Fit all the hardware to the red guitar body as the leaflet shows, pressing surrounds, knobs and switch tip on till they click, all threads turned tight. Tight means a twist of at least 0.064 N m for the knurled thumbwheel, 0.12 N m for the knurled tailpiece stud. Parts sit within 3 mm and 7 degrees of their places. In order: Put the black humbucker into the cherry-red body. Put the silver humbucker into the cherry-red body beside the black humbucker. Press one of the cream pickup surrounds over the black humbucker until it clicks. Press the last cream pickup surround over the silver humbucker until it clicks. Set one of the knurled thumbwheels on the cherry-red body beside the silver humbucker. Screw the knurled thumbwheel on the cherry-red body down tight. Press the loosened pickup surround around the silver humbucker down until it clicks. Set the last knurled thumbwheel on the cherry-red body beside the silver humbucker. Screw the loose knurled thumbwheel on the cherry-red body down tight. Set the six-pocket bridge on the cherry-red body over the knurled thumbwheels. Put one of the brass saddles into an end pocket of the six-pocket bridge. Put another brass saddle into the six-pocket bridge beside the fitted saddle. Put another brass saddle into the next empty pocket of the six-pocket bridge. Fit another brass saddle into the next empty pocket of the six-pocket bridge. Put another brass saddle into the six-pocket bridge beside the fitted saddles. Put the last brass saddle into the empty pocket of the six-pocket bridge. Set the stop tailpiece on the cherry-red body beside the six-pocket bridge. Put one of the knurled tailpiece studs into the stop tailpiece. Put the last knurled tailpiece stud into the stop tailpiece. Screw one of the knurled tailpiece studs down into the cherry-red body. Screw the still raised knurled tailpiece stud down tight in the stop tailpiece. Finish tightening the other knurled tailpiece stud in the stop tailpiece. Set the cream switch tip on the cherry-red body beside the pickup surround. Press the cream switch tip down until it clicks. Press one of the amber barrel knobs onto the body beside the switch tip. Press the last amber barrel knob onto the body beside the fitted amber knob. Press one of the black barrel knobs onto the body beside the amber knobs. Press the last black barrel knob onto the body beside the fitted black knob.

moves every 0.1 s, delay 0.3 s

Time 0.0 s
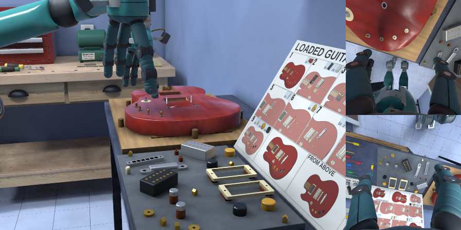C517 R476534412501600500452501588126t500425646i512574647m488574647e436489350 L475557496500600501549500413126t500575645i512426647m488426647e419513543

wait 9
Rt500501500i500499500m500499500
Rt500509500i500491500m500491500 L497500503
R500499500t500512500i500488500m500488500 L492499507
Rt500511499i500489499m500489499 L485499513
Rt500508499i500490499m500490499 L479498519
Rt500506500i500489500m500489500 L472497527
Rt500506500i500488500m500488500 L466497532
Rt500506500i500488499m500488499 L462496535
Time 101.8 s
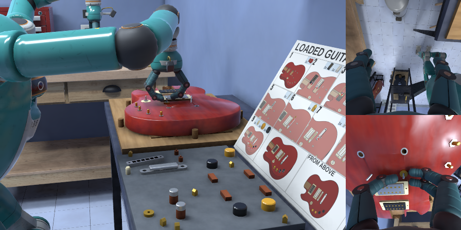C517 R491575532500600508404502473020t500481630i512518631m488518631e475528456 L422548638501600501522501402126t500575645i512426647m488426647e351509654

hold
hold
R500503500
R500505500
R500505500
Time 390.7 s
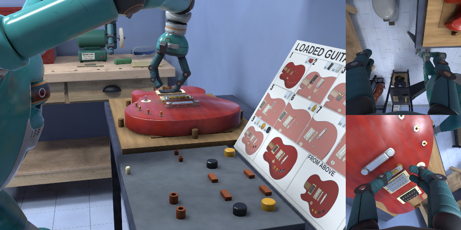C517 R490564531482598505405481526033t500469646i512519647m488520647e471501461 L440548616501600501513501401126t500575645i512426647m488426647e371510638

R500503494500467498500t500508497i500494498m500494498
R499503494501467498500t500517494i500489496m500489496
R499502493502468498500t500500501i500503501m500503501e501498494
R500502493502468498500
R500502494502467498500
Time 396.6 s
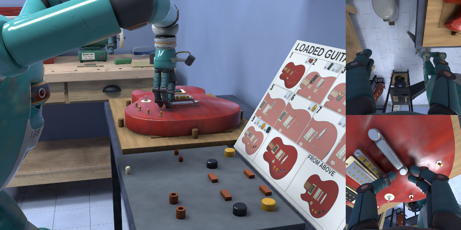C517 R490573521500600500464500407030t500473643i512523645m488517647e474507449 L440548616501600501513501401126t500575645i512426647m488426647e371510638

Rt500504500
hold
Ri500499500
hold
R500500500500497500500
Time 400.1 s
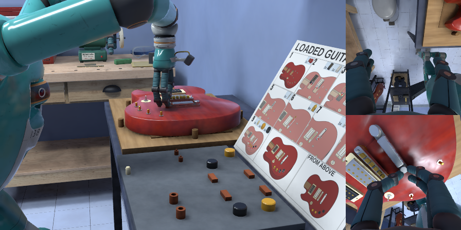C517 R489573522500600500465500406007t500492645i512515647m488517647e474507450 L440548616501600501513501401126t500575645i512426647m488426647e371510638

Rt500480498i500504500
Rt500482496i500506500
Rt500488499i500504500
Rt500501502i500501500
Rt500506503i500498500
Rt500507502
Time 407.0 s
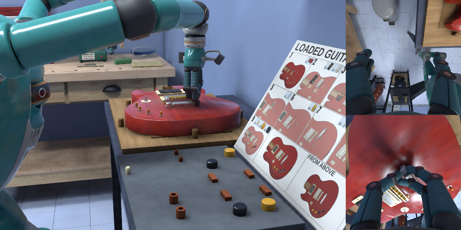C517 R510573526500600500464500407000t500489645i512513646m488495634e475514460 L440549616501600501513501401126t500575645i512426647m488426647e371510638

Rt500484499i500507500
Rt500480498i500510500
Rt500480498
Rt500498501i500501500
Rt500508502i500497500
Rt500511501i500496500
Rt500507500
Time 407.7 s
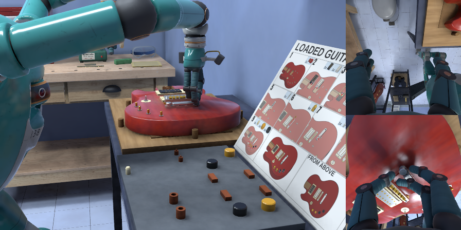C517 R511573525500600500463500407019t500471644i512521646m488492633e475514460 L440548616501600501513501401126t500575645i512426647m488426647e371510638

hold
hold
hold
R500500499500485500500
R499500499500470501500
R499500498500465501500
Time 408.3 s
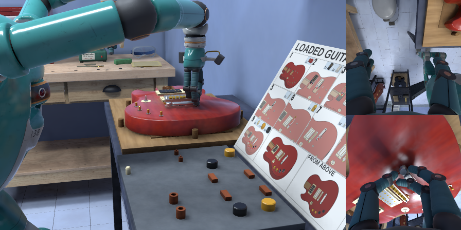C517 R511573525500600500463500407008t500480645i512518646m488492633e475514460 L440548616501600501513501401126t500575645i512426647m488426647e371510638

R500500498500467500500e501499498
R500500499500479500500
hold
hold
R500500500499500500500
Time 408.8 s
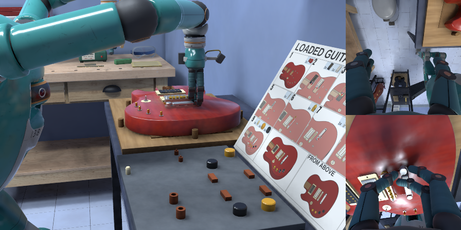C517 R510573525500600500510500400008t500480645i512518646m488492633e475514459 L440548616501600501513501401126t500575645i512426647m488426647e371509638

hold
R500500500500500500500
Rt500508500i500492500
Rt500521495i500479493
hold
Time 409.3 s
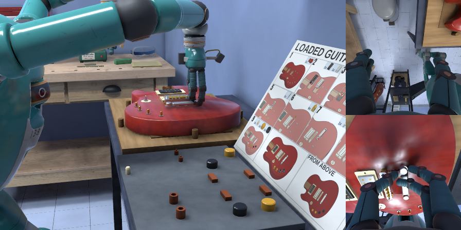C517 R510573525500600500517500401008t500480645i512518646m488492633e475514459 L440548616501600501513501401126t500575645i512426647m488426647e371509638

R500500500t500520492i500474486
Rt500525488i500474486
hold
Ri500474486
Rt500523488
hold
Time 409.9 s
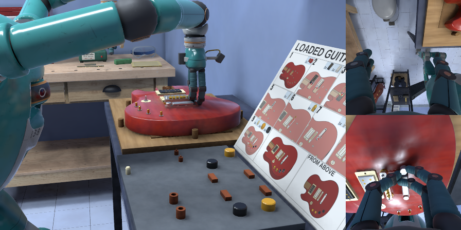C517 R510573525500600500516500401000t500489646i512513646m488494634e475514459 L440549616501600501513501401126t500575645i512426647m488426647e371509638

hold
R500500500500507500500
R500500500500514500500
R500500500500517500500
R500500500500518499500
R500500500500518499500
R500499500500518500500
R500499500500518500500
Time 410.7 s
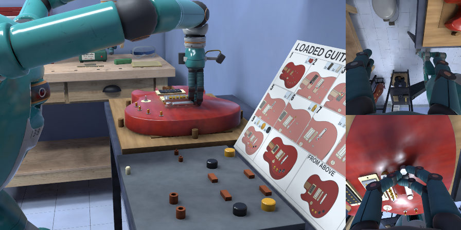C517 R510573525500600500499500400000t500489646i512513646m488495634e475514460 L440548616501600501513501401126t500575645i512426647m488426647e371509638

R501500500500517500500
R500500500500511500500
R500500500500505500500
hold
hold
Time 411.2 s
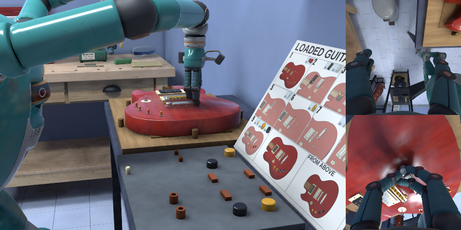C517 R510573525500600500467500405000t500489646i512513646m488494634e475513460 L440549616501600501513501401126t500575645i512426647m488426647e371509638

Rt500489500i500508500
Rt500480499i500513500
Rt500480497i500517499
Rt500489499i500508500
Rt500504501i500497501
Rt500510502i500492501
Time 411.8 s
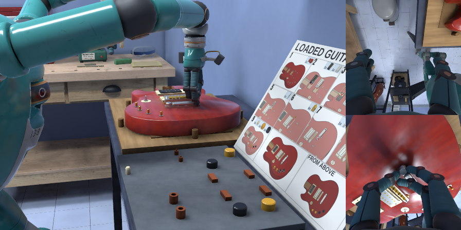C517 R510573525500600500463500407008t500481645i512517646m488493633e475513460 L440548616501600501513501401126t500575645i512426647m488426647e371509638

Rt500509501
Rt500506500i500496500
hold
Ri500499500
hold
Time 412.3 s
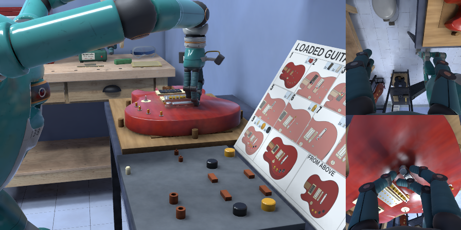C517 R510573525500600500463500407011t500478646i512520646m488492633e475513460 L440548616501600501513501401126t500575645i512426647m488426647e371509638

hold
R500495500
R500489500
R500483500
R500480500
R500481500
R500485500
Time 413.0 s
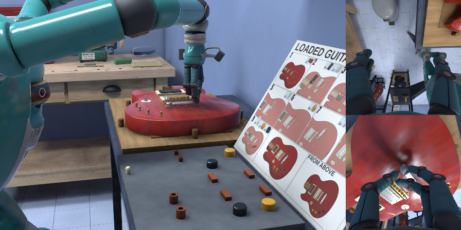C517 R510570525500600500463500407007t500481645i512518646m488492633e475512461 L440548616501600501513501401126t500575645i512426647m488426647e371509638

R500492500
hold
hold
R500500500
Rt500492503i500508503m500510507
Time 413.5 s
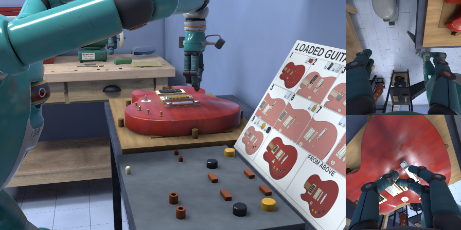C517 R510562525500600500463500407007t500481645i512518646m488492633e473508461 L440548616501600501513501401126t500575645i512426647m488426647e371509638

Rt500474506i500526505m500535517
Rt500457503i500541503m500562517
Rt500453497i500542498m500562508
Rt500469494i500532495m500546497
Rt500485495m500527494
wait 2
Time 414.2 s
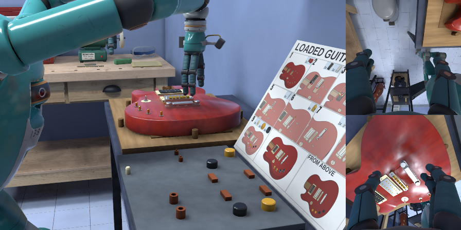C517 R510562525500600500463500407108t500433649i512562650m488555652e473508461 L440548616501600501513501401126t500575645i512426647m488426647e371509638

hold
R499496498t500505500i500496499m500496499
R498492495t500513500i500489500m500488500
R495491489t500512500i500489500
R491494482t500509500i500489500m500489500
